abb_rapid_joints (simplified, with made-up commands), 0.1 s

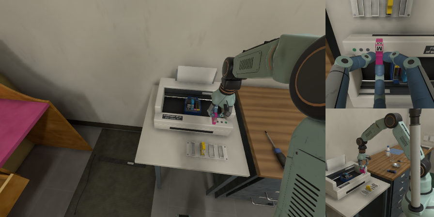R joints -3 25 97 -1 50 -57, 494 26 196, 0 -1 -100, 50 87 -1, 13, tips 0 -16 146, 12 7 146, -13 7 146. Torso joints 249. Base. Camera 49 220 751, 62 8 -78, 13 -99 0
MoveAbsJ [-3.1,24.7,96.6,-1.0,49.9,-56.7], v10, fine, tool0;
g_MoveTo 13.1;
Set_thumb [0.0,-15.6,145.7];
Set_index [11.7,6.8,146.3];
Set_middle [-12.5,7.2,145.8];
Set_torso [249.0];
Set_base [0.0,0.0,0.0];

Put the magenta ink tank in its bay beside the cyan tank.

MoveAbsJ [-5.6,29.9,85.5,-1.2,55.5,-54.1], v500, fine, tool0;
g_MoveTo 0.0;
Set_thumb [0.0,-7.7,141.8];
Set_index [1.6,0.0,140.3];
Set_middle [-3.1,2.2,141.2];
